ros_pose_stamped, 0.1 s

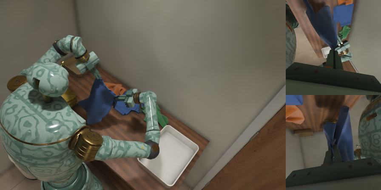R 440 -68 268, -32 86 -41, -93 -36 -2, 4. L 361 3 458, 27 -41 -87, 88 -28 40, 3. Base. Camera -179 -615 1249, 57 34 -75, 61 -78 10
right_pose: {position: {x: 0.4397, y: -0.0678, z: 0.2680}, orientation: {x: -0.694, y: 0.470, z: 0.445, w: 0.315}}
right_gripper: {position: 0.0040}
left_pose: {position: {x: 0.3611, y: 0.0033, z: 0.4581}, orientation: {x: 0.799, y: 0.546, z: -0.006, w: 0.252}}
left_gripper: {position: 0.0028}
base: {forward: 0.0000, left: 0.0000, turn_left: 0.000}

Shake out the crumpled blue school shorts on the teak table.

right_pose: {position: {x: 0.4348, y: -0.0617, z: 0.2630}, orientation: {x: -0.677, y: 0.474, z: 0.458, w: 0.328}}
right_gripper: {position: 0.0000}
left_pose: {position: {x: 0.3644, y: 0.0071, z: 0.4596}, orientation: {x: 0.826, y: 0.504, z: 0.018, w: 0.252}}
left_gripper: {position: 0.0000}
base: {forward: -0.0001, left: 0.0000, turn_left: 0.000}
